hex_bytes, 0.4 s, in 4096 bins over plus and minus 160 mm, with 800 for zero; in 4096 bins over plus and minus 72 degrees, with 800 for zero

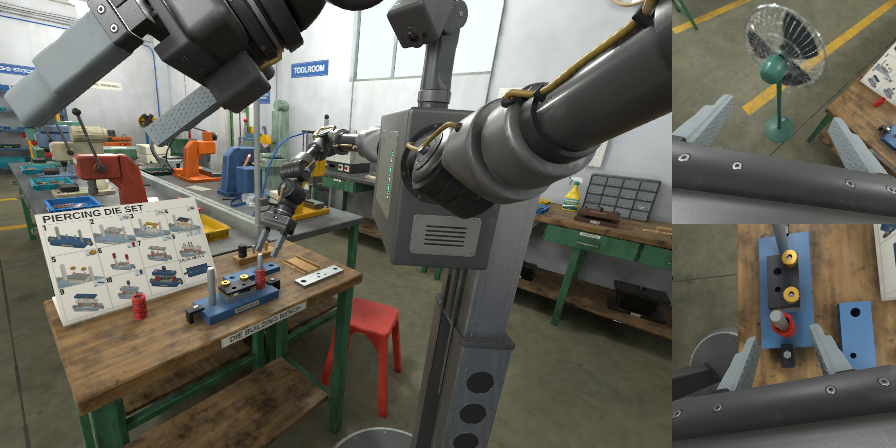R -197 392 950, -31 83 -46, -82 1 57, 58. L -168 6 256, -80 60 -3, 8 15 99, 110. Base. Camera 536, 2 29 96, 100 -6 0

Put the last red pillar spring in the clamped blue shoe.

B539627DF74F80E8FF794800800800800800800000800800800
